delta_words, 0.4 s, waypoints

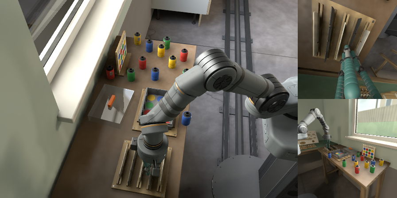R 23 995 480, -1 100 0, 65 0 76, 21. Base. Camera 1046, 1 77 63, 100 -1 0

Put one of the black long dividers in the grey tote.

R right 1 down 3 tipaway 0 close 21
